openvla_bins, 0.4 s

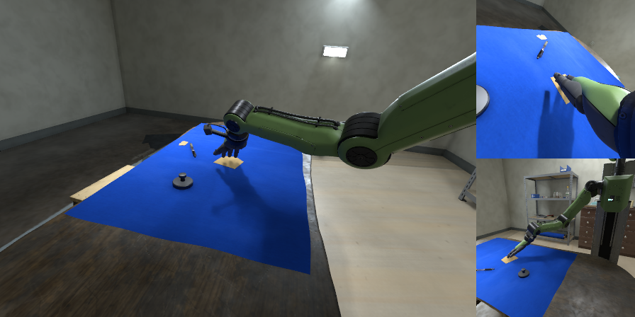R -33 43 722, -6 94 33, -10 -33 94, 31, tips 56 104 75, 27 143 97, 4 156 99, -17 145 97. Camera 939, 7 -91 -42

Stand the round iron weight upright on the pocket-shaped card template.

118 97 107 141 107 121 79 128 128 128 128 128 128 128 128 127 128 128 128
